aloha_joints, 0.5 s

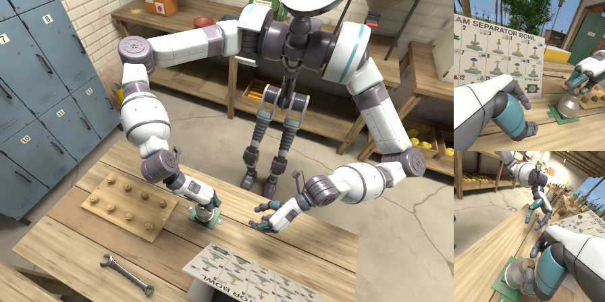R joints 117 44 -107 91 126 -53 -61, 723 -118 113, -1 0 -100, -5 100 0, 14, tips 24 34 133, 26 83 135, 9 54 93. L joints 54 49 -41 117 52 -47 65, 679 81 93, -1 -70 -71, -100 1 0, 19, tips 21 -30 153, 22 -85 155, 9 -54 93. Torso joints 473. Base. Camera 1013 90 899, -56 -23 -79, -40 92 2
[0.940, 0.854, -0.722, 2.040, 0.910, -0.821, 1.126, 0.16, 0.021, -0.030, 0.153, 0.022, -0.085, 0.155, 0.009, -0.054, 0.093, 2.041, 0.764, -1.869, 1.586, 2.191, -0.922, -1.069, 0.12, 0.024, 0.034, 0.133, 0.026, 0.083, 0.135, 0.009, 0.054, 0.093, 0.473, 0.000, 0.000, 0.000]

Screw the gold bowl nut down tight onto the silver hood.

[0.940, 0.854, -0.721, 2.040, 0.910, -0.821, 1.126, 0.16, 0.021, -0.030, 0.153, 0.022, -0.085, 0.155, 0.009, -0.054, 0.093, 2.018, 0.744, -1.839, 1.548, 2.214, -0.999, -1.174, 0.06, 0.024, 0.039, 0.133, 0.027, 0.078, 0.135, 0.009, 0.054, 0.093, 0.473, 0.000, 0.000, 0.000]
